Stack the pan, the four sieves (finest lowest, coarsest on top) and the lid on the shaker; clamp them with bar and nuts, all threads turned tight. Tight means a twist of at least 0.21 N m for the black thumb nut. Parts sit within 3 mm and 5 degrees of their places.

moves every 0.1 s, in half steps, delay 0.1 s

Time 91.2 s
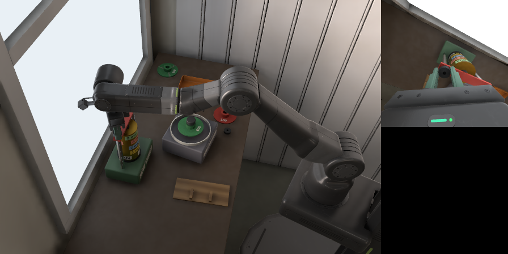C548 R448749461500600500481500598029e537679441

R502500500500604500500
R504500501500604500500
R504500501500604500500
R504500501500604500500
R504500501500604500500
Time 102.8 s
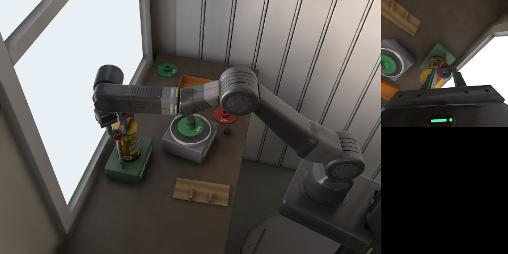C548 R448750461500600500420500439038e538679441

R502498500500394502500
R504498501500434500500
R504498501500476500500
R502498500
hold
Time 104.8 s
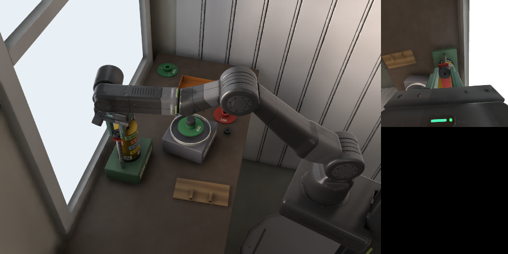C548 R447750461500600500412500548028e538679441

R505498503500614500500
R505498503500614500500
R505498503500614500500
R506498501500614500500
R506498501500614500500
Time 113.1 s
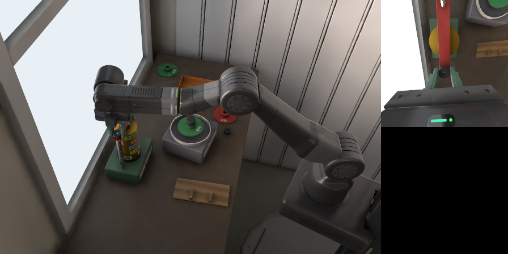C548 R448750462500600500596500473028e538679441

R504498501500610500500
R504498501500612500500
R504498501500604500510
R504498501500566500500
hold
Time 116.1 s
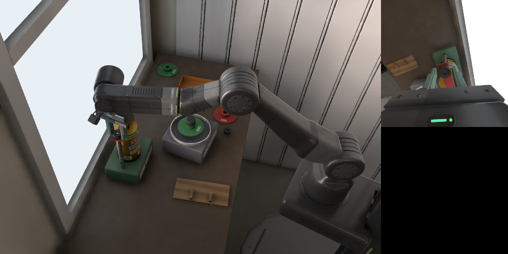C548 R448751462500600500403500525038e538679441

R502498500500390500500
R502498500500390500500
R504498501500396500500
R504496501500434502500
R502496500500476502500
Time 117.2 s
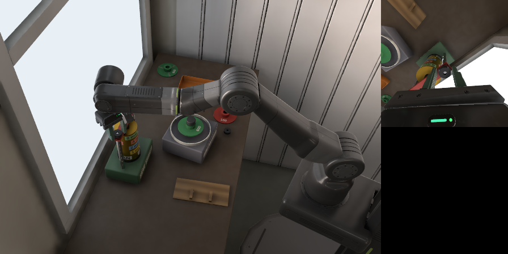C548 R448750462500600500426500432036e538679441

hold
R504498501500500500492
hold
hold
hold
hold
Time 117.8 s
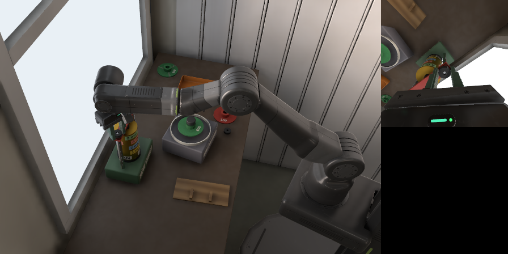C548 R448750461500600500426500432029e538679441

R504498501500508500500
R504498501500546500500
R504498501500586500500
R504498501500606500500
R504498501500612500500
R504498501500612500500
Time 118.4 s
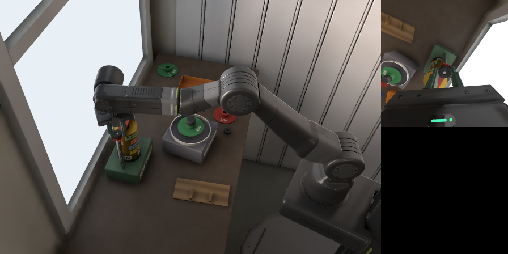C548 R448750461500600500401500487029e538679441

R504498501500612500500
R504498501500612500500
R506498501500612500500
R506498501500614500500
R506498501500614500500
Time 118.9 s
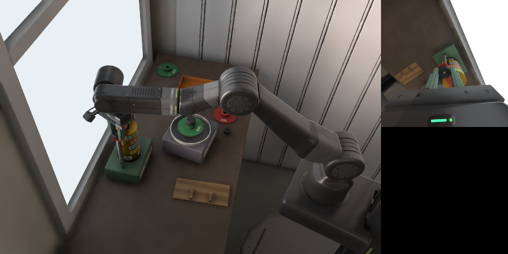C548 R447751461500600500437500577029e538679441

R506498501500612500500
R506498501500612500500
R506498501500612500500
R506498501500612500500
R506498501500612500500
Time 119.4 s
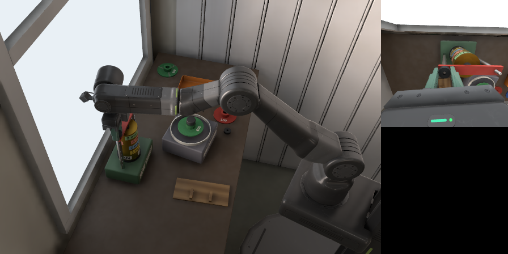C548 R447751461500600500523500597029e538679441

R506500501500612500500
R506500501500612500500
R504500501500614500500
R504500501500614500500
R504500501500604500500
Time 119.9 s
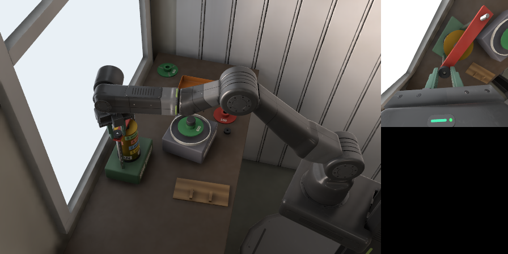C548 R448751462500600500598500522029e538679441

R504500501500566500500
R504498501500526500500
hold
hold
R504498501500518500500
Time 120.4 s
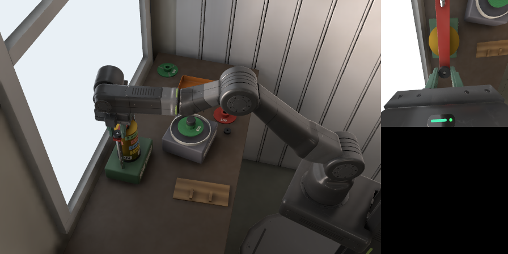C548 R448751462500600500598500482029e538679441

R504498501500538500500
R504498501500546500500
R504498501500546500500
R504498501500546500500
R504498501500544500500
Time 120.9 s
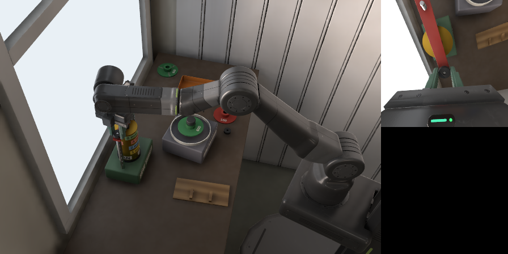C548 R448751462500600500589500455029e538679441

R504498501500528500500
hold
R504498499500502500492
hold
hold
hold
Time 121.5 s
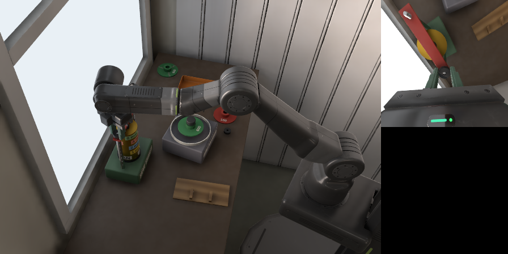C548 R448751462500600500578500437028e538679441

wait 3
R502498500500512500500
R502498499500522500500
R504498501500526500500
R504498501500526500500
R504498501500516500500
R504498501500508500492
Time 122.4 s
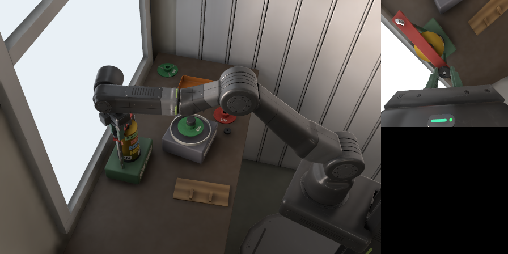C548 R448751462500600500565500424027e538679441

hold
hold
hold
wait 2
R504498501500512500500
R504498501500524500500
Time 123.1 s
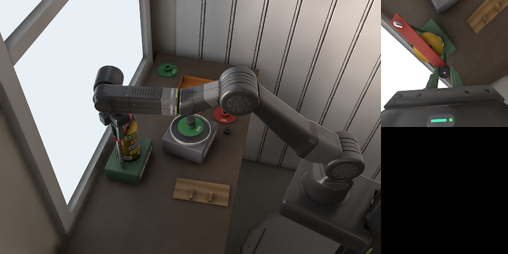C548 R448751462500600500564500423027e538679441

R504498501500530502500
R504498501500528502500
R504498501500518500500
R504498501500510500500
hold
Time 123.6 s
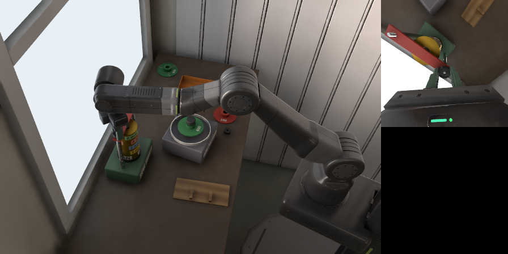C548 R448751462500600500549500413027e538679441

hold
R504498501500504500525
hold
hold
hold
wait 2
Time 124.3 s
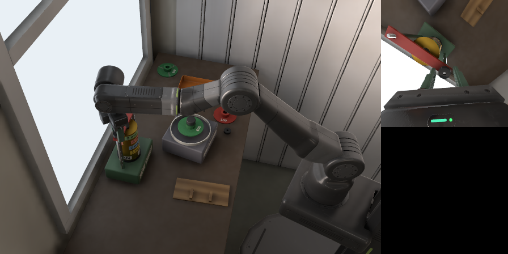C548 R448751462500600500548500412052e538679441

hold
hold
R507476504500498500500
R519456508500496500500
R544456524500492500500
R567474538500488500500
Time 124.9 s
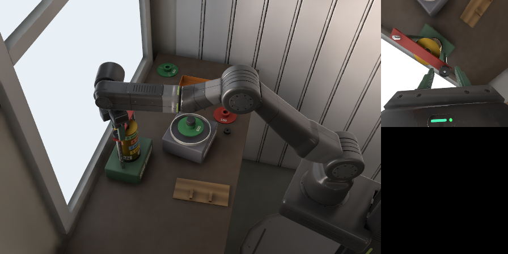C548 R450745463500600500549500413052e542674442

R585498548500486500500
R593516552500484500500
R596526555500484500500
R596528555500484500500
R596530555500482500500
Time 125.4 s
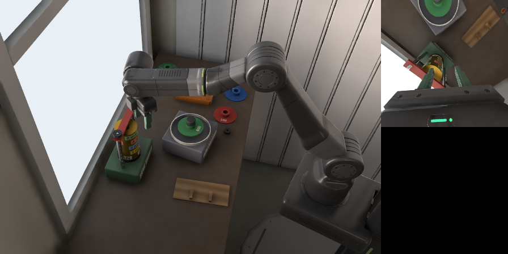C548 R473748476500600500560500420052e558658448

R594530555500482500500
R595530553500484500500
R595530553500484498500
R594530555500484498500
R594530555500484500500
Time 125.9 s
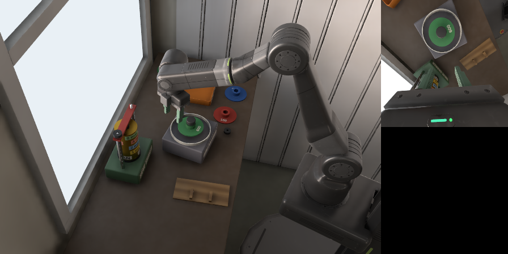C548 R498756490500600500572500431052e570651454

R595530553500484500500
R595530553500482500500
R593530552500482498500
R593530552500484498500
R593534552502484500500
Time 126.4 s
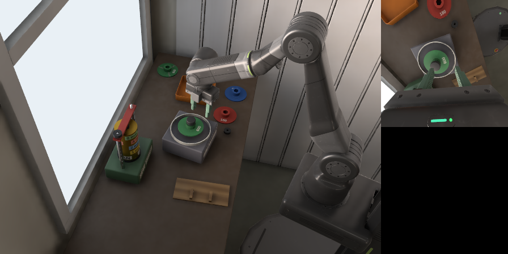C548 R522765504500600500582500443052e579647461

R591540552502484500500
R584552546500484500500
R574568542500484498500
R558586532500482498500
R540594522500484500500
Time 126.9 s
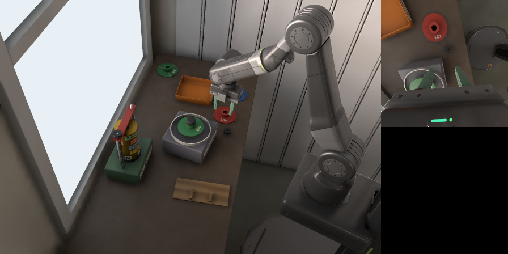C548 R544779517500600500590500456052e579651472

R522596511502488500500
R511590505
R504570499500498500500
R502546500
R500522500
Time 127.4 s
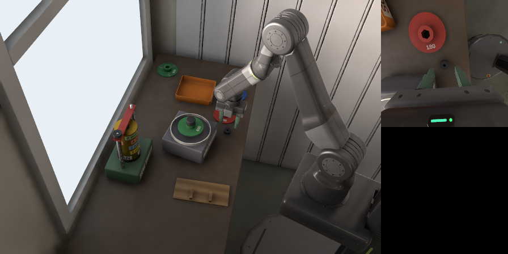C548 R548801519500600500593500463052e570661481

hold
R500498498
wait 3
R500498498
R499500496
hold
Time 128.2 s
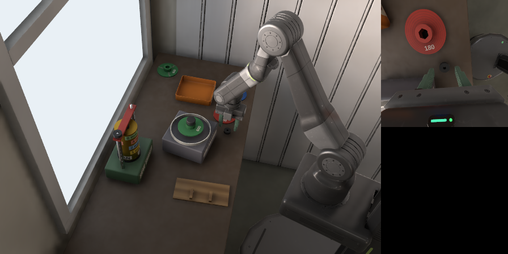C548 R548804519500600500593500463052e568663483

hold
hold
R502514500
R500530500
R500536498500498498500
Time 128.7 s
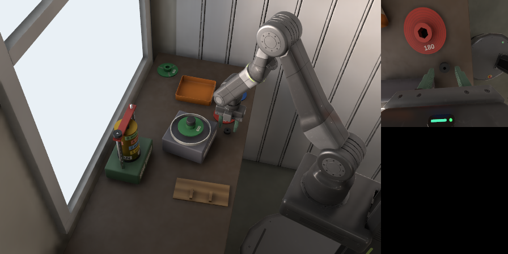C548 R548807519500600500593500463052e566665484

R500528498
R502516499502500500500
R502504499
hold
hold
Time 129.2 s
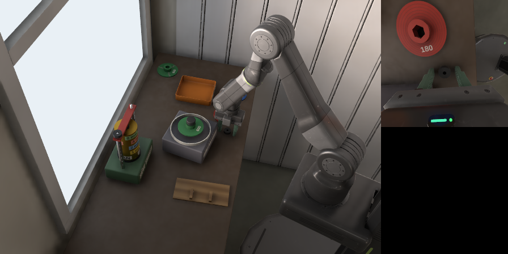C548 R548811519500600500593500464052e564668486

hold
hold
hold
R500498500500500500464
hold
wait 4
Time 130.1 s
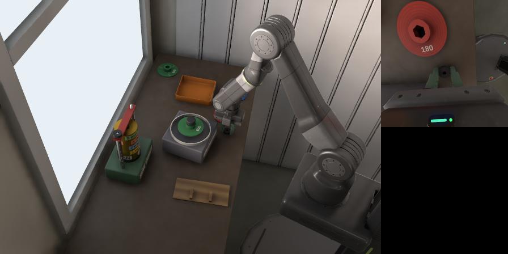C548 R548811519500600500593500464027e564668486

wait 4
R502470499
R502440499500498500500
R499416498500490500500
R495408497500480500500
R487410495500472500500
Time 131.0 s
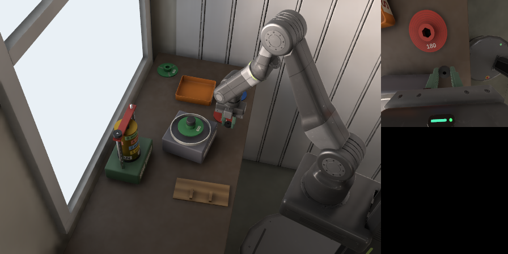C548 R547796519500600501596500471027e572657478

R481418494500466500500
R469426491500462500500
R460430489500462500500
R450436484500464500500
R444442483498464500500
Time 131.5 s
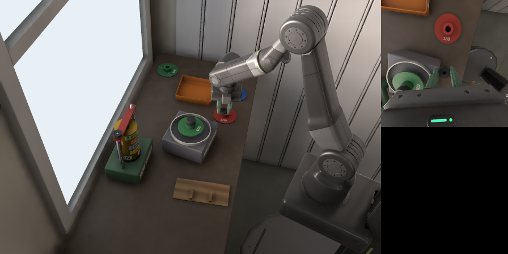C548 R538776517500600501600500503027e579650468

R439450482500462500500
R435458481500462500500
R431462480500462500500
R431462480500464500500
R431462480500464502500
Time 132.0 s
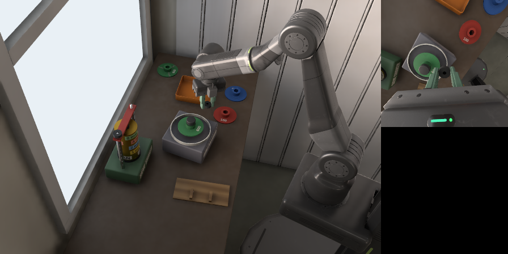C548 R520765512500600501593499537027e576650463

R431462478500462502500
R431464480500462500500
R431464480500464500500
R431464480500464500500
R431462480500462500500
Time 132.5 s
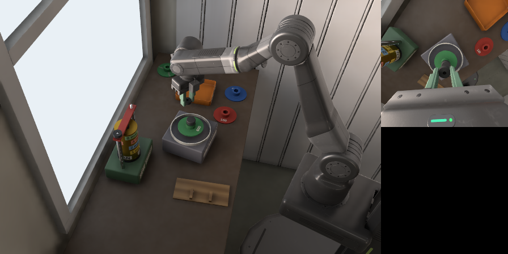C548 R503756507500600500577500564027e571652461

R431464480500462500500
R431462480500464502500
R431462480500464502500
R431462480500462500500
R431464480500462500500
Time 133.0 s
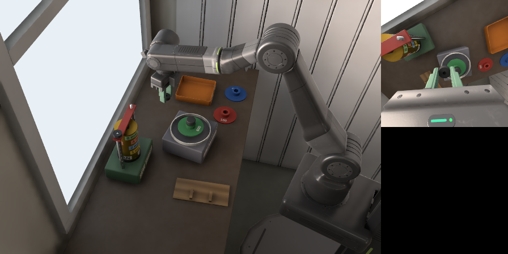C548 R484746502500600500551500586027e562657459

R431464480500464500500
R431464480500464500500
R431466480500464500500
R431470480500464502500
R435478481500466502500
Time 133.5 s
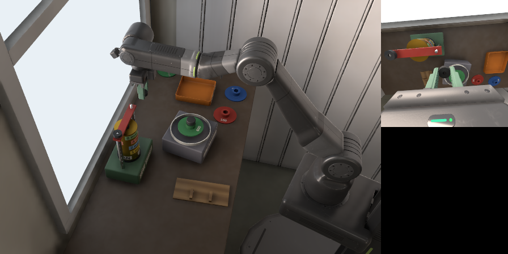C548 R463737496500600500516499599027e547670457

R452494487500476500500
R473508492500486500500
R490508498
hold
hold
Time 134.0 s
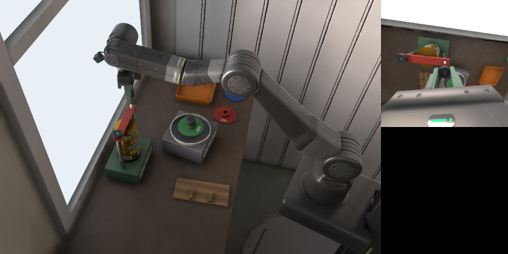C548 R455737494500600500503500600027e541677457

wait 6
R504500501
R505498503
hold
R504498501
hold
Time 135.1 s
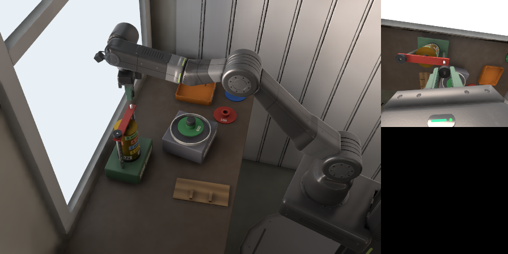C548 R456737495500600500503500600027e541677457

hold
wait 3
R502522500
R502544499
R502546499
R502530500
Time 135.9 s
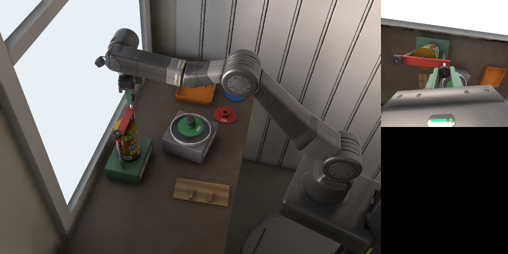C548 R456744494500600500503500600027e541678457

R504520501
R504518501
R502514500
R502512500
R502508500
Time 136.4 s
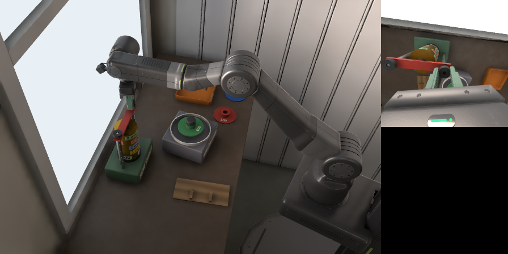C548 R456749495500600500503500600027e540678457

hold
hold
R502500499500542500500
R502500499500586500500
R502500499500604500500
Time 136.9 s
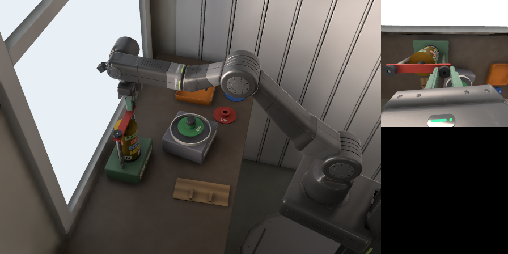C548 R456749494500600500524500597027e540678457

R504500501500606502500
R504500501500606502500
R504500501500606500500
R504500501498606500500
R504500499500606500500
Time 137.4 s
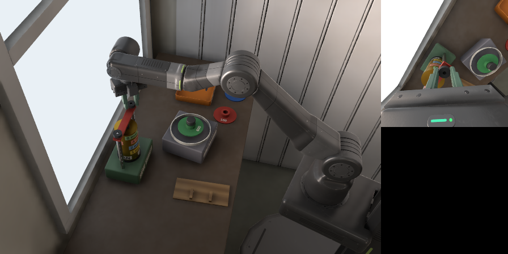C548 R456749494500600500593500536027e540678457

R504500501500606500500
R504500501500606500500
R504500501500606500500
R504500501500606500500
R504500501500606500500
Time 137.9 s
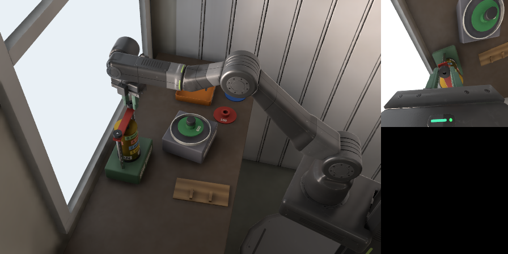C548 R456750494500600500576500435027e540679458

R504500501500606500500
R504500501500606500500
R504500501500598500511
R504500499500562500500
R504500499500524500500
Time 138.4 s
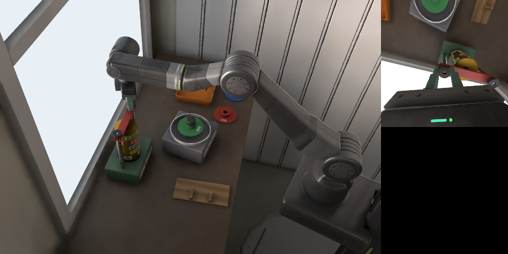C548 R456750494500600500503500400027e540679458

hold
hold
R502498500
R502498500500492500500
R502498500500454500500
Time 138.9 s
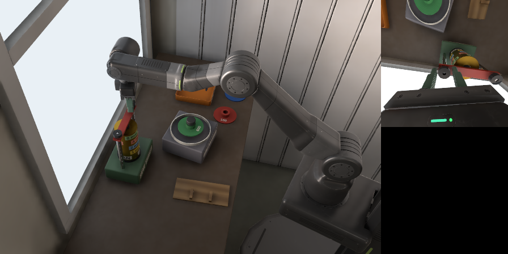C548 R456750494500600500503500400038e540679458

R502498500500412500500
R502498500500392500500
R502498500500388500500
R504498501500386502500
R504498501500386502500
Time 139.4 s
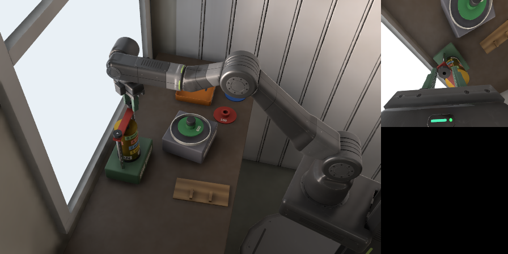C548 R456750494500600500581500442038e540678457

R504498501500388500500
R502498499500388500500
R502498499500388500500
R502498500500388500500
R502498500500388500500
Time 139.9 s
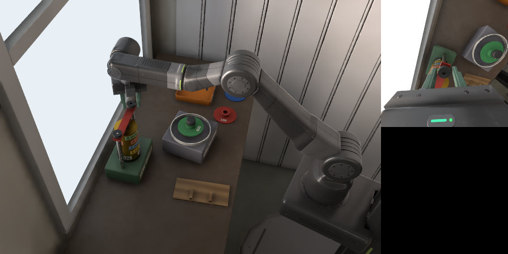C548 R456750494500600500592500540038e540678458

R502498500500386500500
R504498501500386500500
R502498500500388500500
R502498500500388500500
R502498499500388500500
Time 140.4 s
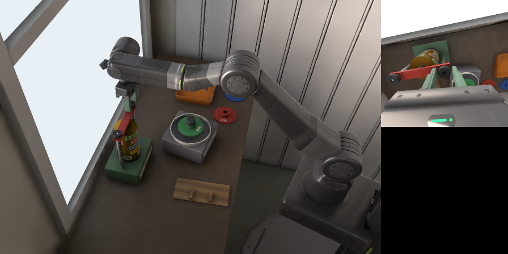C548 R456750495500600500513500599038e540678458

R504498499500388500500
R502498500500386500500
R502498500500386500500
R502500500500388500500
R504498501500388500500
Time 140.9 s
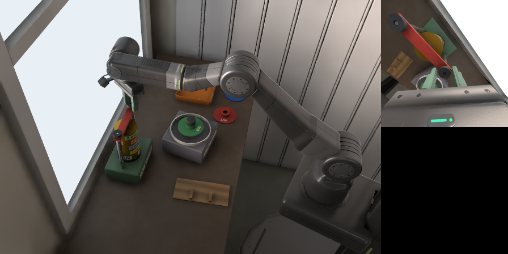C548 R456750494500600500421500562038e540679458

R504498501500388500500
R502498500500388502500
R502498499500388502500
R502498500500386500500
R502498500500386500500
